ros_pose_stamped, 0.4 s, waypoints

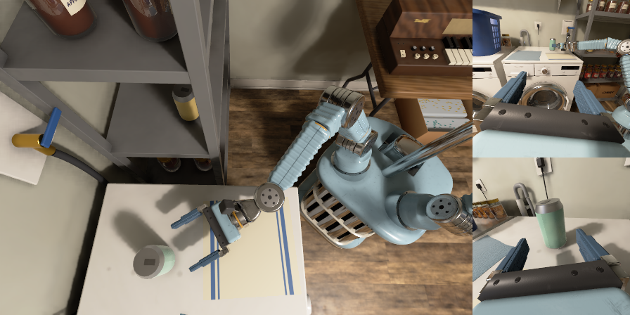R 761 -330 66, 96 -26 -13, -26 -97 0, 94. L 352 300 109, 61 -79 -7, -79 -59 -13, 94. Camera 689 -245 645, -27 -26 -93, -72 69 1
right_pose: {position: {x: 0.7614, y: -0.3300, z: 0.0660}, orientation: {x: 0.744, y: -0.099, z: 0.655, w: 0.086}}
right_gripper: {position: 0.0940}
left_pose: {position: {x: 0.3521, y: 0.2998, z: 0.1088}, orientation: {x: 0.633, y: -0.366, z: 0.630, w: 0.262}}
left_gripper: {position: 0.0940}

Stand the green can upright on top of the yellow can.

right_pose: {position: {x: 0.8512, y: -0.3577, z: 0.0550}, orientation: {x: 0.741, y: -0.094, z: 0.660, w: 0.081}}
left_pose: {position: {x: 0.3520, y: 0.3000, z: 0.1088}, orientation: {x: 0.632, y: -0.367, z: 0.630, w: 0.262}}
